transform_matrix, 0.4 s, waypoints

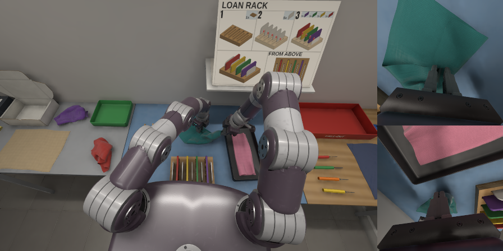R 480 -150 897, 10 25 -96, -99 4 -9, 2. L 541 -20 815, -2 2 -100, 81 -59 -2, 18. Base. Head 5 57. Camera 12 5 1675, 54 4 -84, 8 -100 0
right matrix: -0.019 -0.995 0.099 0.480 -0.966 0.044 0.254 -0.150 -0.257 -0.091 -0.962 0.897; gripper: 0.002
left matrix: 0.591 0.807 -0.018 0.541 0.807 -0.590 0.015 -0.020 0.001 -0.024 -1.000 0.815; gripper: 0.018
base: 0.000 0.000 0.000
head: 0.080 0.998

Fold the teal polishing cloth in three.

right matrix: -0.022 -0.994 0.111 0.481 -0.966 0.050 0.254 -0.151 -0.258 -0.102 -0.961 0.897; gripper: 0.000
left matrix: 0.594 0.805 -0.014 0.541 0.805 -0.593 0.014 -0.020 0.003 -0.020 -1.000 0.812; gripper: 0.014
head: 0.081 0.998
